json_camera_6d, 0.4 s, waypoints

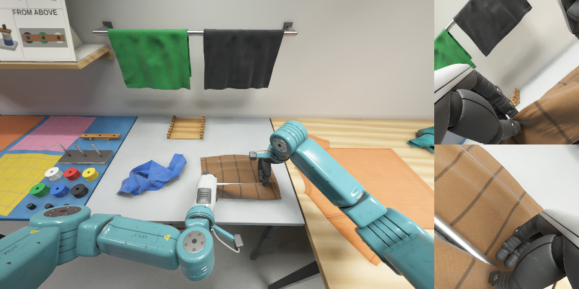R 163 125 587, 0 93 37, 1 -37 93, 15, tips 15 32 124, 21 62 125, 4 62 125. L -21 129 521, 1 16 99, -1 99 -16, 0, tips 14 -41 124, 21 -54 125, 4 -54 124. Base. Head 0 45. Camera 1290, 0 -71 -71
{"right": {"position": [0.163, 0.125, 0.587], "rotation": [-1.000, -0.006, 0.013, 0.014, -0.370, 0.929], "gripper": 0.015, "thumb": [0.015, 0.032, 0.124], "index": [0.021, 0.062, 0.125], "middle": [0.004, 0.062, 0.125]}, "left": {"position": [-0.021, 0.129, 0.521], "rotation": [1.000, 0.007, -0.012, -0.009, 0.987, -0.161], "gripper": 0.000, "thumb": [0.014, -0.041, 0.124], "index": [0.021, -0.054, 0.125], "middle": [0.004, -0.054, 0.124]}, "base": [0.000, 0.000, 0.000], "head": [0.001, 0.785]}

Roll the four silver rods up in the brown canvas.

{"right": {"position": [0.163, 0.122, 0.589], "rotation": [-1.000, -0.009, 0.010, 0.012, -0.260, 0.966], "gripper": 0.009, "thumb": [0.015, 0.036, 0.124], "index": [0.021, 0.059, 0.125], "middle": [0.004, 0.061, 0.126]}, "left": {"position": [-0.021, 0.129, 0.521], "rotation": [1.000, 0.007, -0.012, -0.009, 0.987, -0.161], "gripper": 0.000, "thumb": [0.016, -0.052, 0.120], "index": [0.020, -0.046, 0.122], "middle": [0.004, -0.052, 0.124]}, "base": [0.000, 0.000, 0.000], "head": [0.003, 0.784]}
